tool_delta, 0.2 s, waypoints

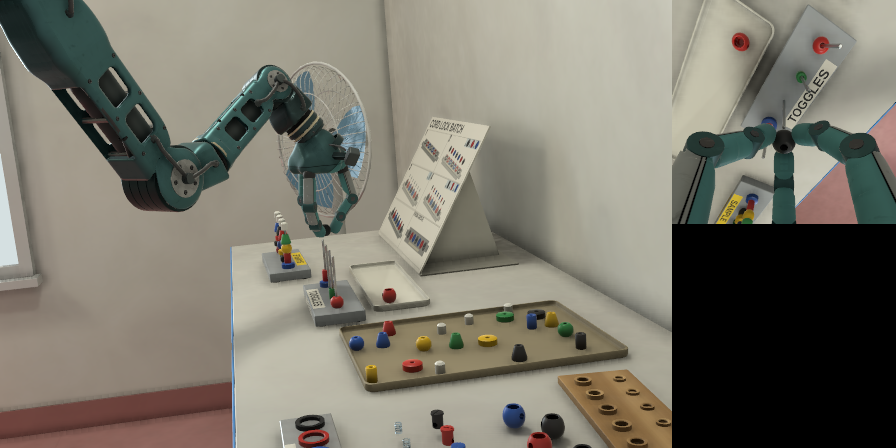R -42 247 1332, 0 100 1, -99 0 -15, 16, tips 0 -17 152, 14 8 152, -13 8 152. Base. Camera 1163, -2 18 98, 100 9 0

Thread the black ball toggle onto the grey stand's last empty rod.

R500500516501502496486t500508497i491493495m509494495 B501500500
